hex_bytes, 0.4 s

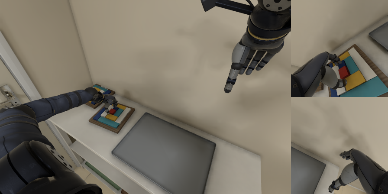R 232 190 311, 0 100 0, 60 0 80, 96, tips 15 -12 123, 21 106 124, 4 106 125, -13 107 122, -28 104 102. L -220 625 639, 1 100 2, -41 2 -91, 54, tips 15 -12 125, 24 -82 126, 6 -82 126, -10 -41 65, -21 -40 58. Base. Camera 1492, 0 64 77, 100 0 0

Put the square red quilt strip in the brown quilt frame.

80480080080080080000080080080080080080080080080080080080080080080085C90F4B28008008006DD80080080080080080080080080080180D80D7F97FF80E800800800
